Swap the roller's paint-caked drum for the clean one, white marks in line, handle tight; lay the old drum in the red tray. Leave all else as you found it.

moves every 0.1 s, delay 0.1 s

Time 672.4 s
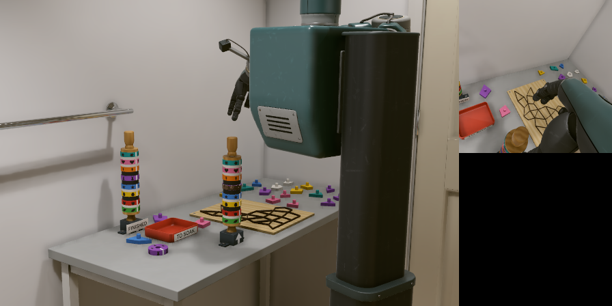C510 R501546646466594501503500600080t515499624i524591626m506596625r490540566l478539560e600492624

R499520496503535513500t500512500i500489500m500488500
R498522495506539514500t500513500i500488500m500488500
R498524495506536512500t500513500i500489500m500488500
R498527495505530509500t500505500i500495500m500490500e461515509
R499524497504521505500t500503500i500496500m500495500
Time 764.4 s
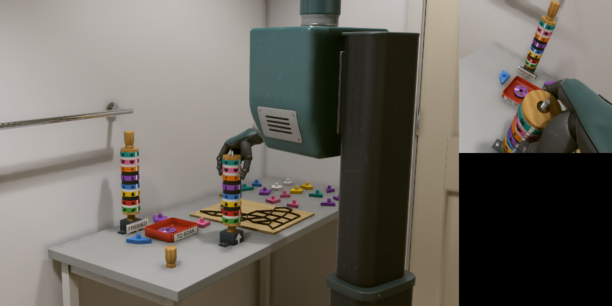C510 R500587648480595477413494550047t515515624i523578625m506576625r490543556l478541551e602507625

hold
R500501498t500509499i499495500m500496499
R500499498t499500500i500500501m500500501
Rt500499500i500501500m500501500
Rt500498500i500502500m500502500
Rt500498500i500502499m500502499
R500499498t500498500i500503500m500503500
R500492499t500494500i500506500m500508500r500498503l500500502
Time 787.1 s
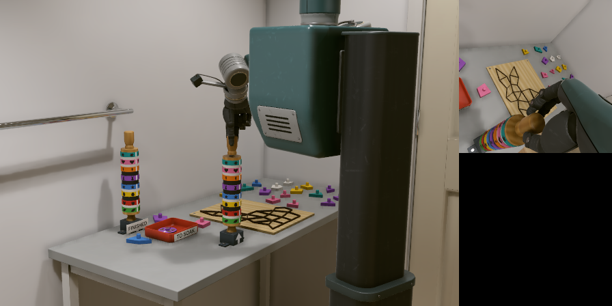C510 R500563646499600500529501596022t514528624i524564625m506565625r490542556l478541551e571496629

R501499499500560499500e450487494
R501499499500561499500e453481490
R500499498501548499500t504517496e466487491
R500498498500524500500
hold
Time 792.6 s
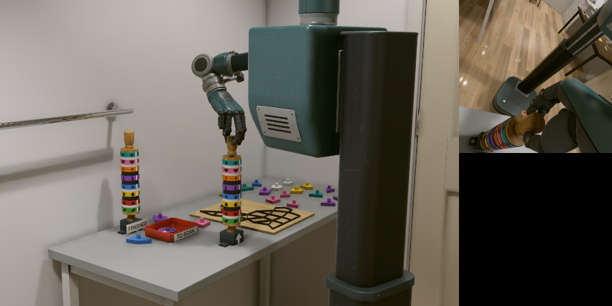C510 R500563647500600500538500408022t514528624i525564626m506566625r490541563l479539557e558504629

R500500498501560501500r500500497l500500498
R500500498501560501500e557500501
R500500499501560501500m500492497r500500497l500501498
R500500499501559500500e555493493
R500500499501557500500
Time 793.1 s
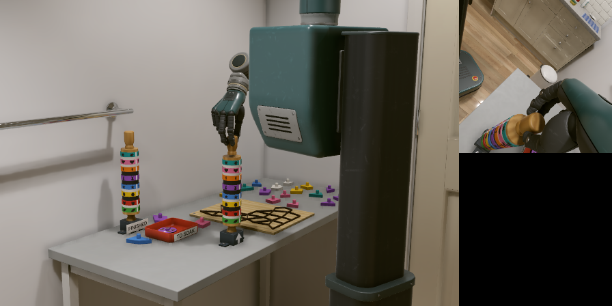C510 R500563647501600500435500424022t515528624i524564625m506566625r490540559l479540554e586502629

R500501499501554501500r499501498l500501498e541487489
R500500499501547501500
R500500499501539501500
R500500499501534500500r500501499l500501499e510481493
R500500499501533500500
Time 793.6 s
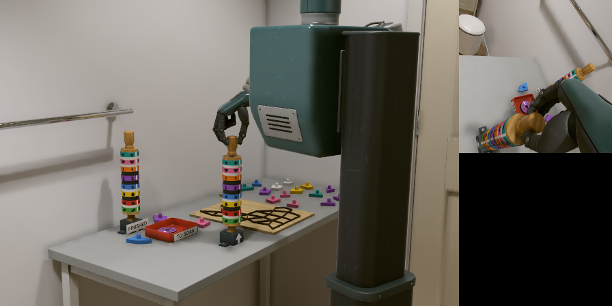C510 R500563646500600499400500499022t515528624i524564625m506565625r490541557l478541551e600494624

R500500499501532499500e501483496
R500500499501531499500e502497499
R500500499501531499500e501510502
R500500499501534500500e500517504
R500500499501540500500e493523507
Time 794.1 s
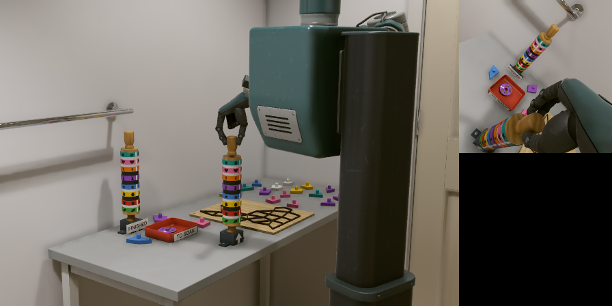C510 R500563646500600500416501554022t515528624i524564625m506565625r490542556l478542551e600494624

R500499500501545500500
R499499500501551500500
R499499500501557500500t500516495r500501500
R500499499501560500500e447498509
R500499499501560500500e444494505
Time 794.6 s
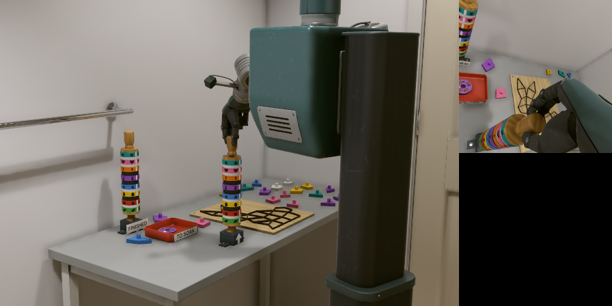C510 R500564647499600500501500600022t514527624i524563625m506565625r490542556l478542551e581497629

R500499499500560500500
R501499498500560499500e449494498
R501499498500560499500e448481492
R500498498500559499500e453478489
R500498498501543500500t503517496e469487491
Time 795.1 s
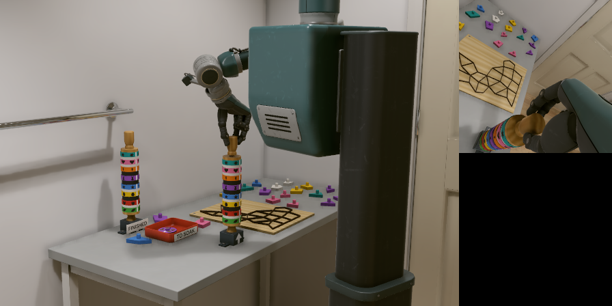C510 R500564647500600500584500554022t513527624i524563625m506565625r490543556l478542551e555491626

R500498498501519500500
R500498498500504500500
R500498498
Rt503516496i498492498m500494498
R500498498500498500500t501507499i499496499m500497499
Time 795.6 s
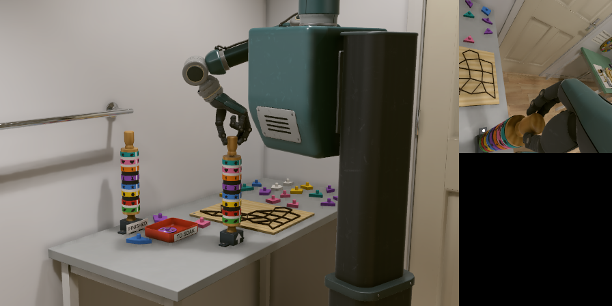C510 R500564647500600500596500529022t514527624i524563625m506565625r490543556l478542551e552489625

R500498498500496500500t500499500i500500499m500501500
R500499498500487500500i500501500
R499499498500474500500t500498500i500501500m500502500
R499499499500460500500t500498500i500502500m500502500e519489501
R500499499500449500500t500496500i500503500m500504500
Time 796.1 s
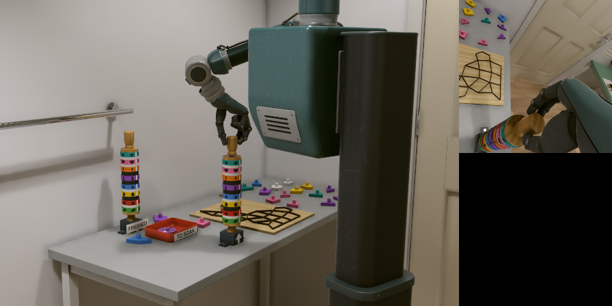C510 R500563647500600500584500554027t514525625i524566626m506567625r490543556l478542551e557486626

R500500498500443500500i500506500m500504500r500499502l500498504e540490502
R500500498500441500500t501498500i500505500m500503500r500498506l500499503
R500500498499440500500r500499504l501498506
R500500498499440500500r500499503e560514499
R501500499500443500500r500500502l500500503
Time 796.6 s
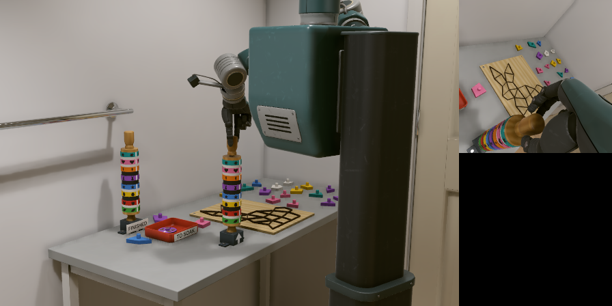C510 R500563646501600499483501599035t515522625i524572625m506571625r490541561l479540556e582486626

R501500499500446501500l500500502
R500500499500451501500r500500502l500500502e537508492
R500500499499459501500t500501500r500500502l501499502
R499500499499465500500r500500502
R500500499499467500500r500500502
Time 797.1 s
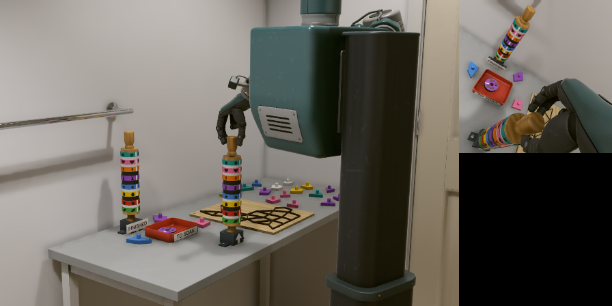C510 R500564646501600500415501553035t515522625i524572625m506571625r490541564l479539559e599490623

R500500500500467501500e509515500
R500499500500467501500e506527503
R501500499500467500500r500499501e503531504
R501500498500465500500
R500500498500461500500
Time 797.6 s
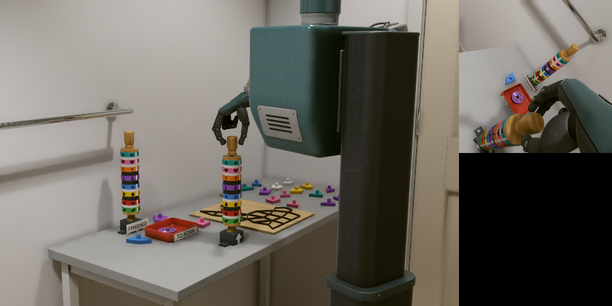C510 R500564647500600500400500502034t515522625i524572625m506571625r490540566l479539559e601501625

R499499498500457500500
R499500498500452500500
R500500498500446500500e455508511
R500499498499441500500
R499498498499440500500
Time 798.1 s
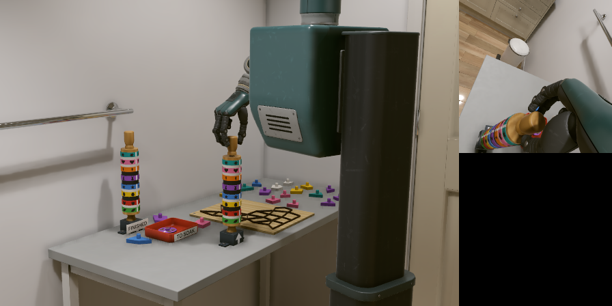C510 R500564647500600500443500418034t515522625i524572625m506572625r490540566l479539559e582507630

R500499498500440499500e439501502
R501499499501440499500
R500498499501440499500
R500499498500440499500e456495493
R500499499501440499500e464484493
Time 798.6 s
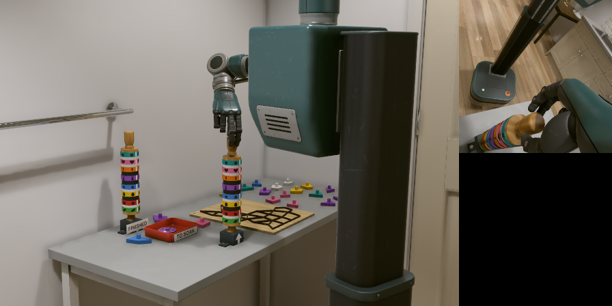C510 R500564646499600499546500411034t515522625i524572625m506572625r490540566l479539559e555506628

R501498500501440499500e477479493
R501498500501453499500
R501498499501476499500
hold
hold
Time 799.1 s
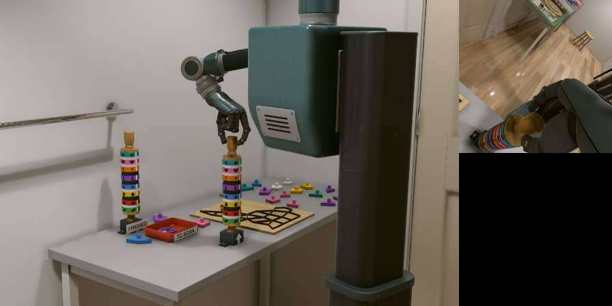C510 R500563646500600500591500458034t515522625i524572625m506572625r490540566l479539559e550500627

hold
Rt500506500i500495500m500495500
R499500499500501500500
R500500499500502500500i500495500m500495500
R500500498500502500500t501500500i500495500m500495500
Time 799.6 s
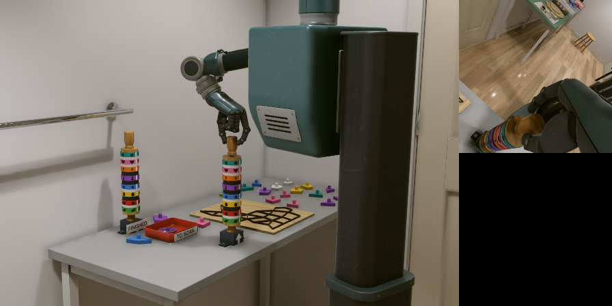C510 R500563647500600500590500457027t515526625i524568625m506568625r490540566l479539559e549501627

R501499498500503500500i500495500m500500499
R500499498500506500500i500494500
R500499499501516500500t500508498i499498499m500497499e498502500
R500500499501527500500t501515496i499497498m500494498r500500497l500500498
R500500498501542500500t501512497i499498498m500495499l501500497
